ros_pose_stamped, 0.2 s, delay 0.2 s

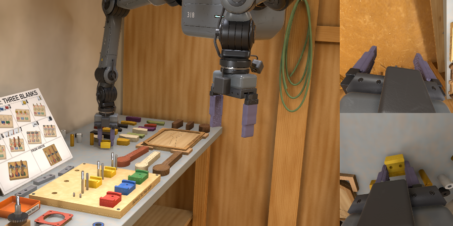R 104 -584 883, 0 0 -100, 81 -58 0, 40. L 317 378 1194, 0 0 -100, 0 -100 0, 94. Base. Camera 1069 1159 1456, -58 -78 -22, -81 59 4
right_pose: {position: {x: 0.1041, y: -0.5840, z: 0.8832}, orientation: {x: 0.890, y: 0.456, z: 0.001, w: 0.001}}
right_gripper: {position: 0.0395}
left_pose: {position: {x: 0.3171, y: 0.3784, z: 1.1939}, orientation: {x: -1.000, y: 0.000, z: 0.000, w: 0.000}}
left_gripper: {position: 0.0940}
base: {forward: 0.0000, left: 0.0000, turn_left: 0.000}

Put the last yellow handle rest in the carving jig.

right_pose: {position: {x: 0.1337, y: -0.5452, z: 0.9321}, orientation: {x: 0.897, y: 0.441, z: 0.001, w: 0.002}}
right_gripper: {position: 0.0296}
left_pose: {position: {x: 0.3171, y: 0.3780, z: 1.1939}, orientation: {x: -1.000, y: 0.000, z: 0.000, w: 0.000}}
base: {forward: 0.0000, left: -0.0001, turn_left: 0.000}
